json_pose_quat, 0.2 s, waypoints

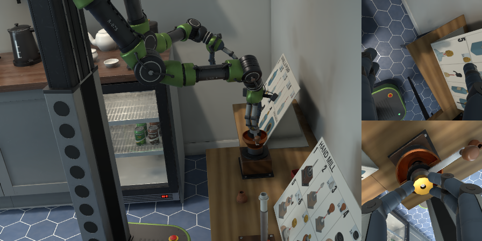R 564 25 194, -4 -11 -99, -27 -96 12, 18, tips 0 -18 144, 12 17 146, -12 18 146. L 394 571 227, 38 18 -91, 88 -37 30, 126, tips 0 75 145, 12 -74 147, -12 -74 147. Base. Camera 669 -1432 974, -23 86 -45, 97 20 -10
{"right": {"position": [0.564, 0.025, 0.194], "rotation": [0.060, 0.989, -0.137, -0.012], "gripper": 0.018, "thumb": [0.000, -0.018, 0.144], "index": [0.012, 0.017, 0.146], "middle": [-0.012, 0.018, 0.146]}, "left": {"position": [0.394, 0.571, 0.227], "rotation": [0.036, 0.799, 0.561, 0.215], "gripper": 0.126, "thumb": [0.000, 0.075, 0.145], "index": [0.012, -0.074, 0.147], "middle": [-0.012, -0.074, 0.147]}, "base": [0.000, 0.000, 0.000]}

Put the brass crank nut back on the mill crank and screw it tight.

{"right": {"position": [0.566, 0.024, 0.195], "rotation": [0.049, 0.902, -0.428, -0.022], "gripper": 0.004, "thumb": [0.000, 0.015, 0.125], "index": [0.012, -0.009, 0.133], "middle": [-0.012, -0.009, 0.134]}, "left": {"position": [0.393, 0.571, 0.228]}}
